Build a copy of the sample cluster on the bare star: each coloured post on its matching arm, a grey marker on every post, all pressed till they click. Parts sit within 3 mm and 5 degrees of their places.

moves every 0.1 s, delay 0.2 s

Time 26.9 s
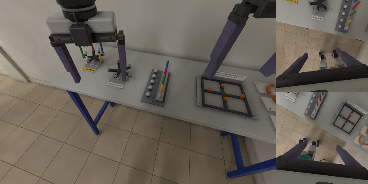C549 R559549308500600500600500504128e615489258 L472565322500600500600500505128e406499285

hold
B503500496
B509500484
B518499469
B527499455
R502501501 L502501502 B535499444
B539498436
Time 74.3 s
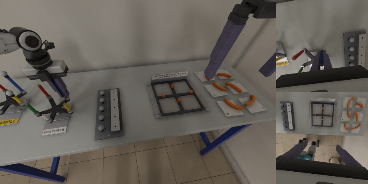C549 R559549308500600500600500504128e615489258 L414612345500600500599500515011e384526279

L500512500
L500513499
hold
hold
L500505500
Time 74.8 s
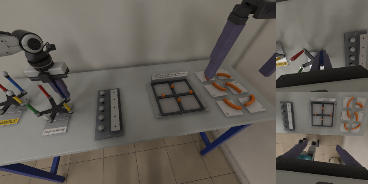C549 R559549308500600500600500504128e614489259 L414614346500600501599500515011e384526280

L500499500
L500497500
hold
hold
hold
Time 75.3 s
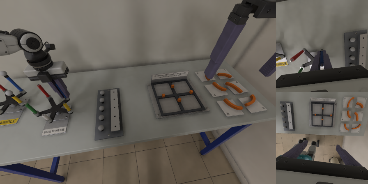C549 R559549308500600500600500504128e615489258 L414613345500600500599500515011e384526279

L500497500500501500521
hold
L500497500500500500500
hold
hold
hold
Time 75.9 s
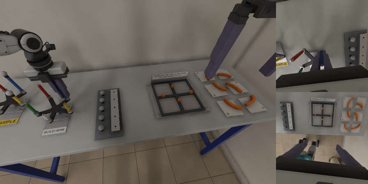C549 R559549308500600500600500504128e615489258 L414613345500600501599500514024e384525279

L500501499
L500495499
L500487500
L500476500
L500466500500500500510
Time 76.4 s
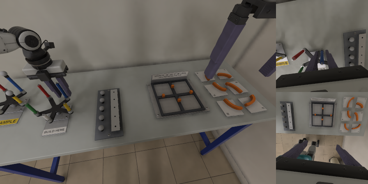C549 R559549308500600500600500504128e615489258 L414610345500600500599500514032e384525279

L500458499e501482496
L502454498e503478496
L508455494
L516462488
L526482480499500500500
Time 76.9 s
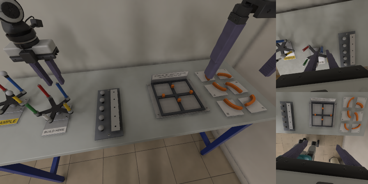C549 R559549308500600500600500504128e615489258 L416587344500600501599500514042e384515276

L534502474
L536516473
L535523474e501501502
L534528475e503503505
L533529475e505504507
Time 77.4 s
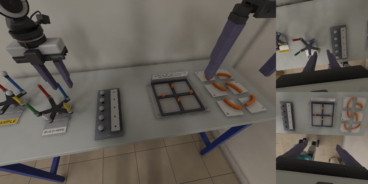C549 R559549308500600500600500504128e615489258 L433588331499600500599501514042e384513275

L531531476
L531531477
L530533478
L529533479
L525529481
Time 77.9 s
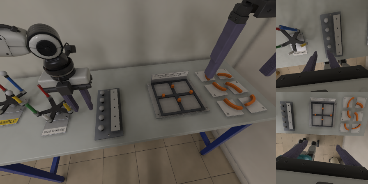C549 R559549308500600500600500504128e615489258 L451605317499600500599501514042e389517281

L520524485e512505512
L514518490
L508511494
L503505497
L501501499
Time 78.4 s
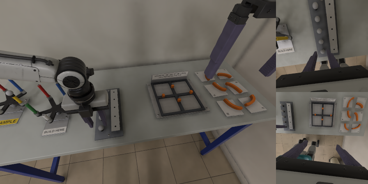C549 R559549308500600500600500504128e615489258 L460617310500600500599500514042e395520287

hold
hold
L500506500
L500512501
L500515501
L500516500
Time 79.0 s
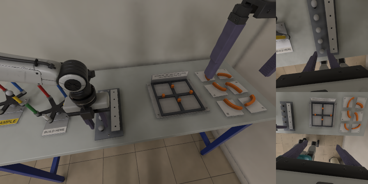C549 R559549308500600500600500504128e615489258 L461620310500600500599500514042e396522288

L500512500
L500506500
L500502500
hold
hold
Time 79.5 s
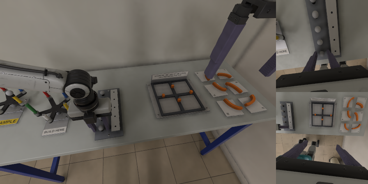C549 R559549308500600500600500504128e615489258 L461626310500600500599500514042e396525289

L500500500500500500460
L500500500500500500460
L500500500500500500460
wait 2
L500500500500500500478
L500499500
L500495500
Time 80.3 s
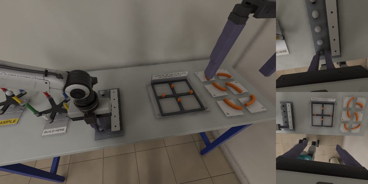C549 R559549308500600500600500504128e615489258 L461626310500600500599500514021e396525289

L499490500
L495482501
L488474501
L475471503e479485479
L463473504e473487472
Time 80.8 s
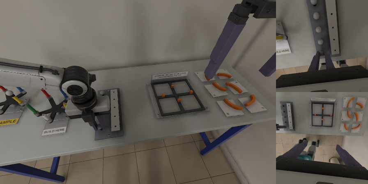C549 R559549308500600500600500504128e615489258 L459619310500600500599500514021e393521286

L456477504
L454480504
L453482505
L452483506
L452485506e482501470
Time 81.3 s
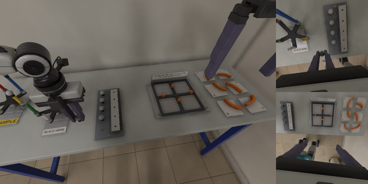C549 R559549308500600500600500504128e615489258 L437606312501600500599499514021e376519268

L452488505
L458492504
L465495504
L475499503
L485503502
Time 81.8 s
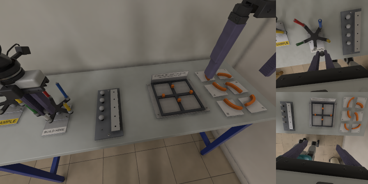C549 R559549308500600500600500504128e615489258 L412599315501600500599499514021e368522254

L494503501
hold
L500500500
hold
L500501500
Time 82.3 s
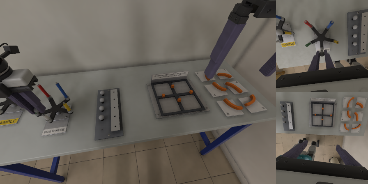C549 R559549308500600500600500504128e615489258 L406600316500600500599500514021e367523253

L500505500
L500509500
L500509500
L501507500
L501504500
hold
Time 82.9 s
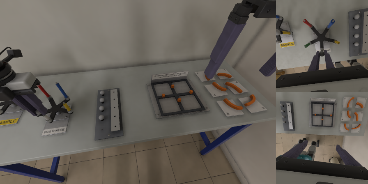C549 R559549308500600500600500504128e615489258 L406603316500600500599500514021e368524253

hold
L500502500
L500505500
L500508500
L500512500
L500513500
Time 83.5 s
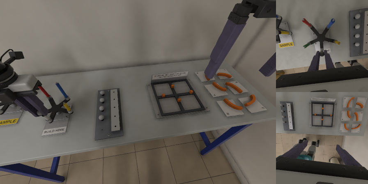C549 R559549308500600500600500504128e614489258 L406604316500600500599500514021e367524253

hold
hold
L500505500
L500499500e500498499
L500498500e500497499
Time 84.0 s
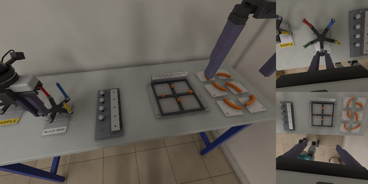C549 R559549308500600500600500504128e614489258 L406605317499600500599501514021e367524254

L501497500e500497499
hold
hold
L501497500500500500521
hold
hold
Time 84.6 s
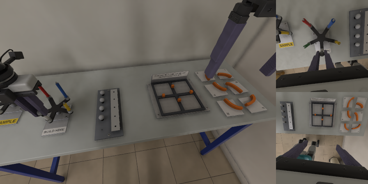C549 R559549308500600500600500504128e615489258 L407604316500600500599500514021e368523253

hold
hold
hold
hold
L499495499
L500488499
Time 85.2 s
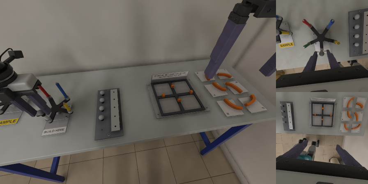C549 R559549308500600500600500504128e615489258 L407604316500600500599500514042e368523253

L500478500
L503472501
L518477502
L534488504
L541502505e515487526
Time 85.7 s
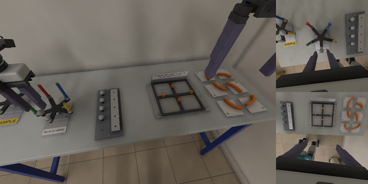C549 R559549308500600500600500504128e615489258 L410592317500600501599500514042e369520254

L543513506e517488528
L542518505
L541521505
L541522505
L540523505
